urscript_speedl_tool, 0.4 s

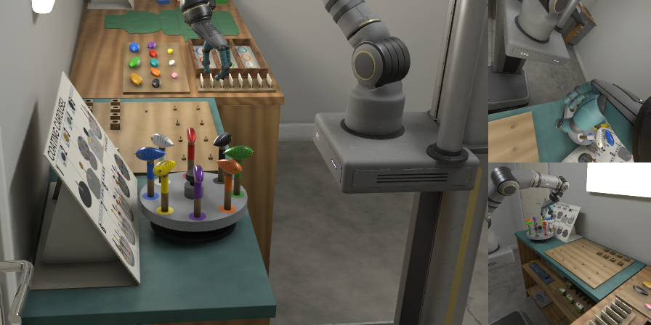R -44 540 1619, -6 100 4, 70 7 -71, 30, tips 12 18 105, 20 61 106, 5 60 105. Base. Camera 785, 2 43 90, 100 -5 0

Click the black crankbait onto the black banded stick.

speedl(in_tool([0.002, 0.000, 0.012, 0.00, 0.00, 0.00]), a=5)
rq_move(160)
set_thumb([0.000, 0.000, 0.000])
set_index([0.000, 0.000, 0.000])
set_middle([0.000, 0.000, 0.000])
set_base([0.000, 0.000, 0.000])
